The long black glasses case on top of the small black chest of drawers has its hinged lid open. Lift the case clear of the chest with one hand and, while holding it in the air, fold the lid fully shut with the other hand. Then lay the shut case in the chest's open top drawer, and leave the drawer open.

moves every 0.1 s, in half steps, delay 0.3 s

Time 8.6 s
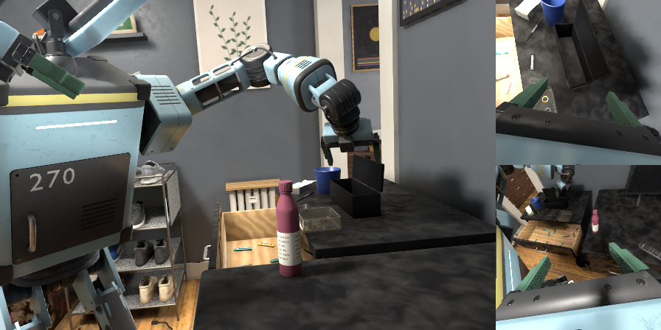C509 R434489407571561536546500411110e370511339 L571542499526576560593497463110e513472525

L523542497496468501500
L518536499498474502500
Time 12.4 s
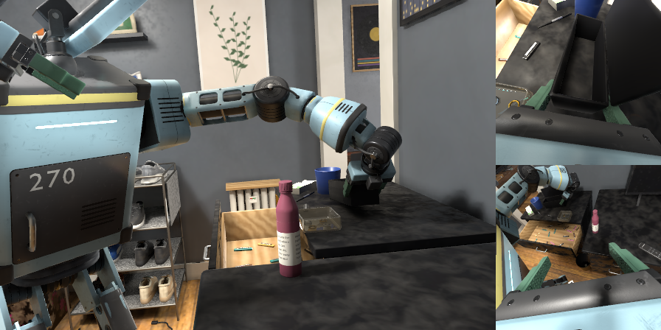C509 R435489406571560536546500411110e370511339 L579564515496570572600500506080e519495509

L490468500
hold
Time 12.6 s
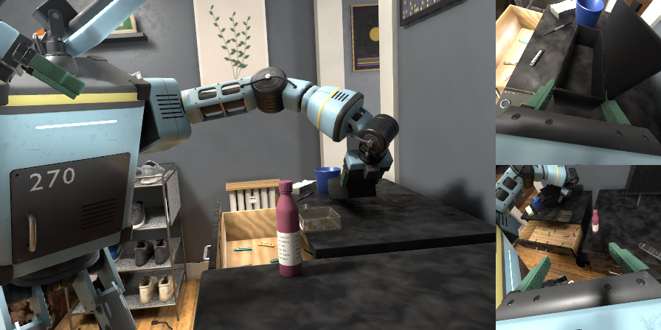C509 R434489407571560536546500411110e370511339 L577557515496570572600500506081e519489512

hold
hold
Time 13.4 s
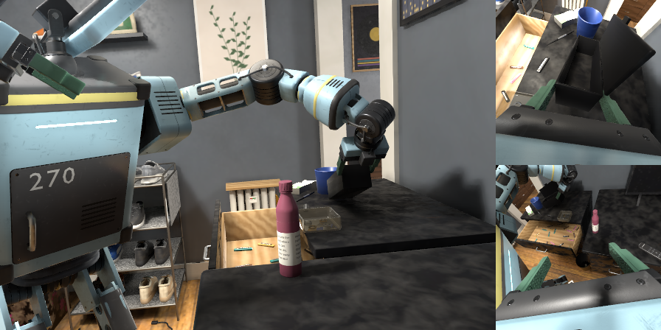C509 R434489407571560536546500411110e370511339 L575551515495569572600500506080e518485515

L505546483
L504544484
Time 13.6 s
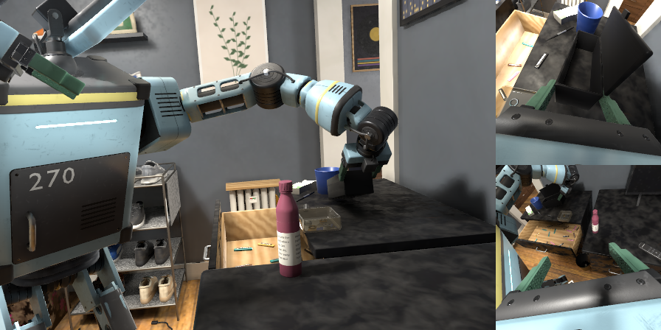C509 R434489406571561536546500411110e370511339 L576555512496569573600500506080e519489511

L504542486
L503534490
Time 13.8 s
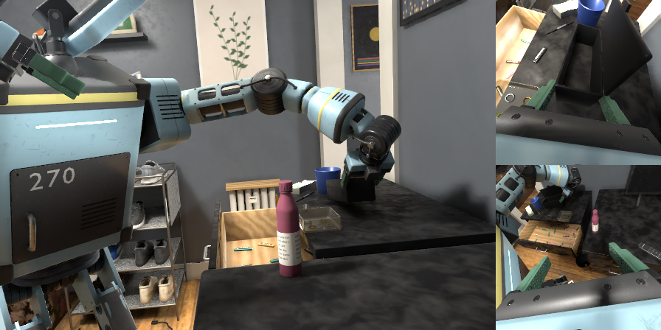C509 R434489407571561536546500411110e370511339 L577560510496568573600500506080e519492507

L503526492494500499530
L503516496
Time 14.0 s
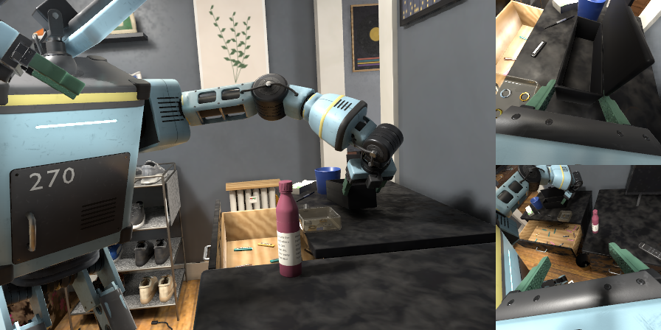C509 R434489406571561536546500411110e370511339 L577563509496568573600500506080e519496504

hold
hold
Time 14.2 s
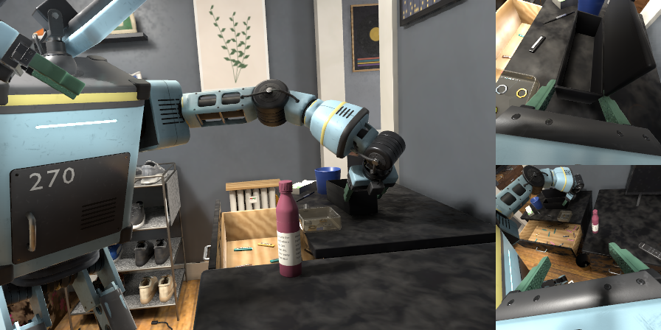C509 R434489406571561536546500411110e370511339 L578568507496567574600500506080e519500502

hold
hold
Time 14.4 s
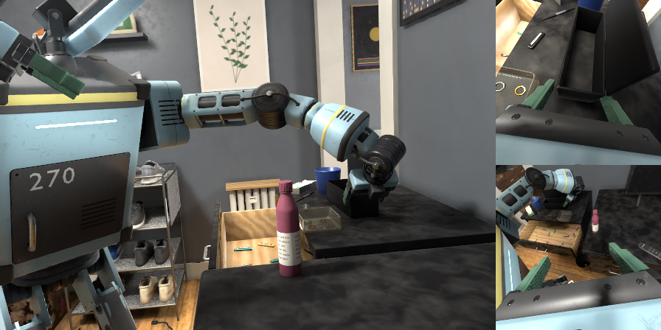C509 R434489406571561536546500411110e370511339 L578570507496568573600500506094e519501501

hold
hold
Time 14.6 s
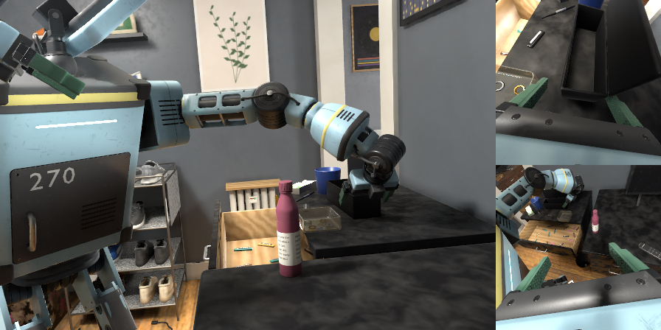C509 R434489407571561536546500411110e370511339 L578570507496569572600500506110e519501502

L503510509500498500500
L507522519500496500500
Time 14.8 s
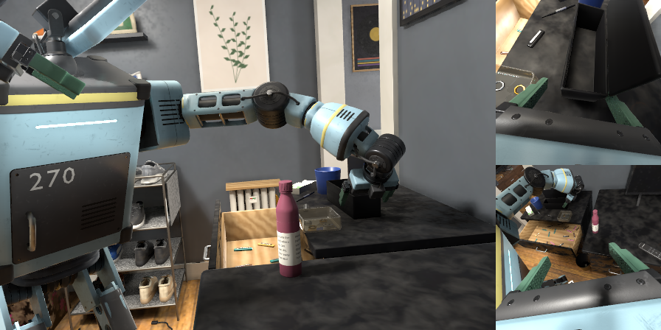C509 R434489407571560536546500411110e370511339 L578570507496569572600500506110e519501502

L507530523500494500500
L505530523500494500500
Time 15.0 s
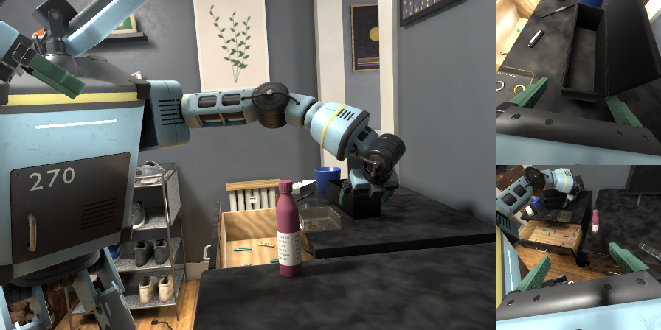C509 R434489407571560536546500411110e370511339 L578570507496570572600500506110e519501502

L503526521
L502518516500498500500
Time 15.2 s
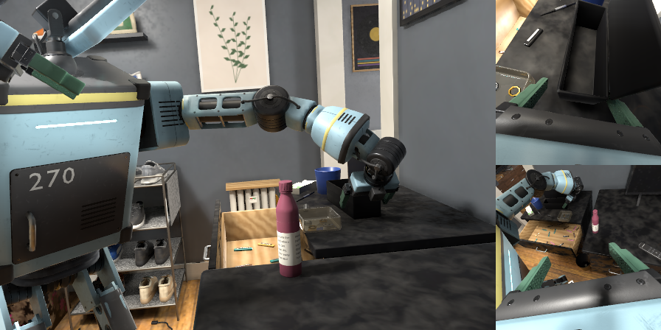C509 R434489407571560536546500411110e370511339 L579573510494569572600500508110e519503502

L501510508
L500504502
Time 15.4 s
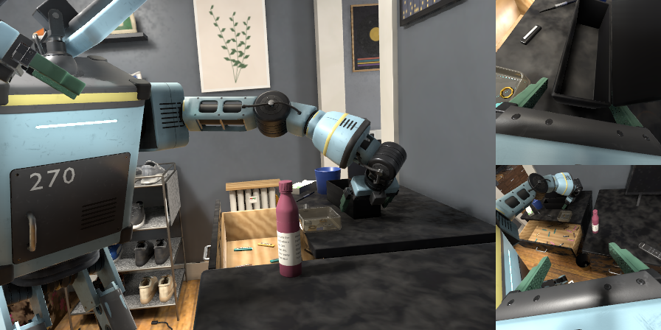C509 R435489407571561536546500411110e370511339 L579576512493569572600500510110e519507501

hold
L500500500500500500460
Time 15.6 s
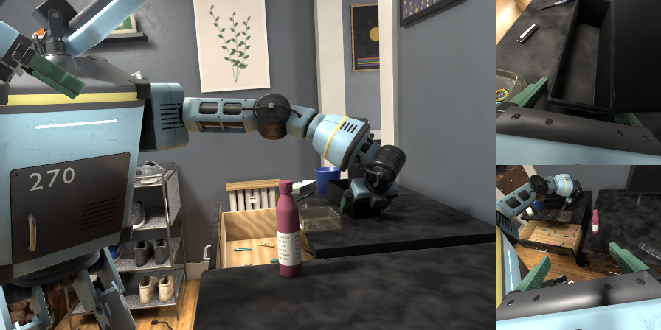C509 R434489407571561536546500411110e370511339 L579578513492569572599500510110e519508502

L500500500500500500460
L500500500500500500460
